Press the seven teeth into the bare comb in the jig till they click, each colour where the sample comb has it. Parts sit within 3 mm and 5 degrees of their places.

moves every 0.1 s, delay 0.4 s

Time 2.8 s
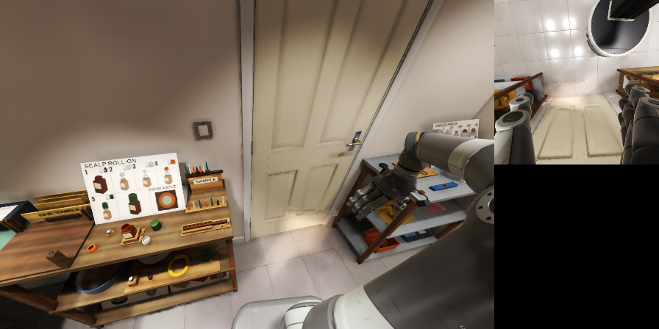C538 R626632350500600500400500492152t500408676i530598675m500590678r470598675e575537269

Ri500505496r500505496
Rt500503500i500506494m500498500r500506494
R492500500500498500500t500511500m500489500
R481500501500495500500t500512500i500503497m500488500r500503497
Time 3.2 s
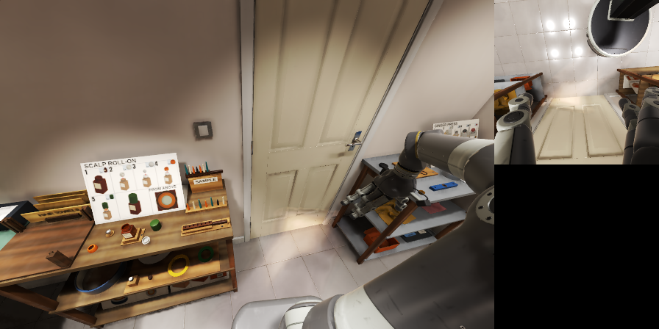C538 R626631350500600500400500492152t500407676i530618662m500590678r470618662e575537269

R469499502500492500500t500511499m500489499
R460498502500490500500t500509499m500490499
R454498502500489500500t500507500m500489500
R449499502500488500500t500506500m500488500
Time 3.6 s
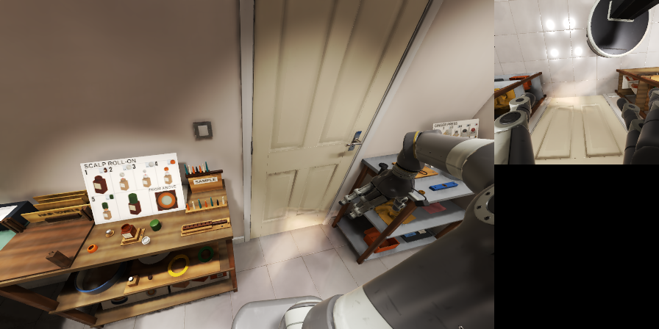C538 R623632350500600500401500489147t500414677i530623658m500583679r470623658e574537269

R447499502500487500500t500506500m500488500
R447499503500486501500t500507500m500488500
R446499503499486501500t500508500m500488500
R447498503500487501500t500508500m500488500e455498500
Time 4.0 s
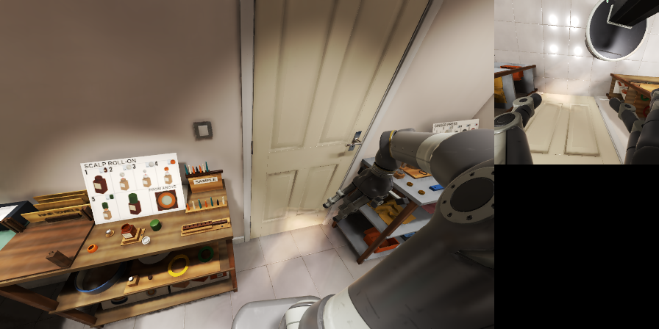C538 R605631351500600500403500474123t500424676i530625657m500570678r470625657e562532269

R451498503500488501500t500509500m500488500e462500497
R454498503500488501500t500509500m500488500e469502495
R458499502500490501500t500510500m500488500e479502493
R458499503500490501500t500510500m500488500e488500490
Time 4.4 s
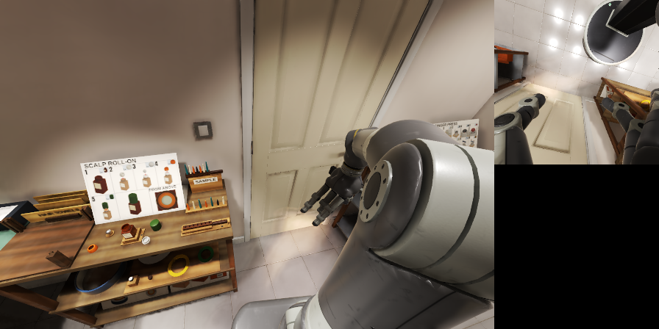C538 R579631352501600500412501453098t500432676i530625657m500554678r470625657e535529270

R456499502500489501500t500510500m500488500e493500490
R452499503500488501500t500509500m500488500
R448499504500487501500t500511500m500488500
R447499504500487500500t500511500m500488500
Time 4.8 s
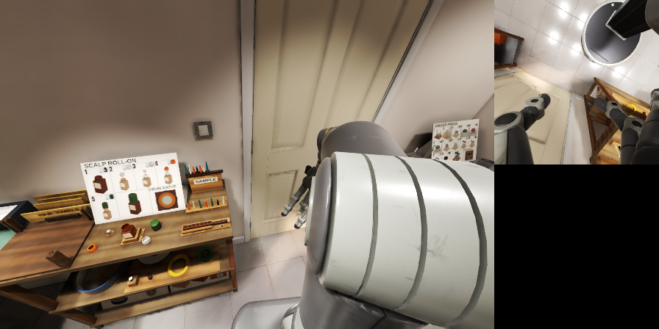C538 R559630354501600500421501438075t500442676i530625657m500540678r470625657e524530266

R449499504500487500500t500512500m500490500e506499496
R450499504500487501500t500512500m500495500e516498500
R450499504500487501500t500513500m500496500
R449499505500487501500t500513499m500498500
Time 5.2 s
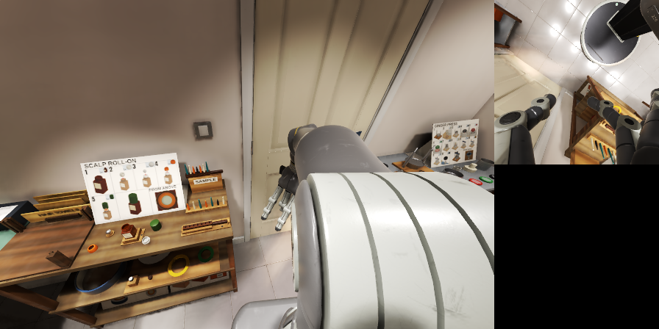C538 R536630355501600500435501424050t500453676i530625657m500526678r470625657e520530262

R447499505500487501500t500513499
R447499505500487501500t500504498i500499501m500494498r500499501
R447499506500486501500t500512496i500495505m500480492r500495505
R447499506500486501500t500504500i500500501m500501500r500500501
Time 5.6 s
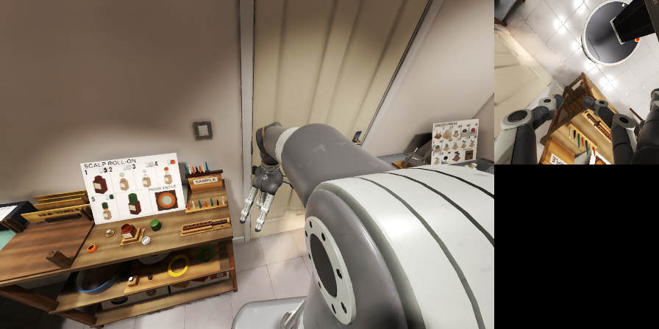C538 R514629357501600500451501413030t500467676i530625657m500520678r470625657e527529264

R447499506500487501500t500502501
R447499507500487501500t500500502i500502498r500502498
R446499507500486501500t500503499i500500499m500495498r500500499
R447499508500487501500t500511496i500497503m500480492r500497503e494519549
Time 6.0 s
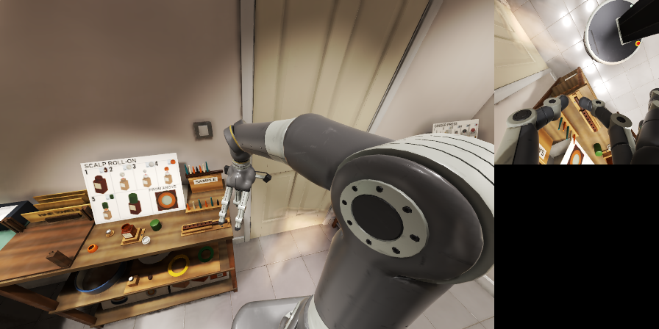C538 R493629359501600500468500405011t500476674i530623658m500510674r470623658e536530274

R447499508501487501500t500502499i500502498m500497499r500502498e487522547
R447499510501487501500t500499501i500505496m500508503r500505496
R448499511501487501500t500496503
R452499512501487500500i500502498r500502498
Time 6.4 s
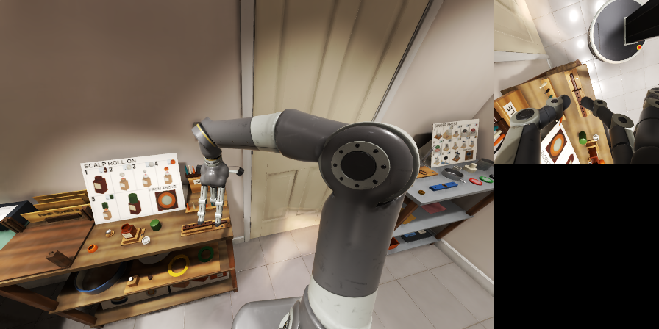C538 R469628362501600499489499401014t500478675i530621660m500515676r470621660e542536297

R458500513500489500500
R468500515500493501500i500502498r500502498
R479500516
R489499511
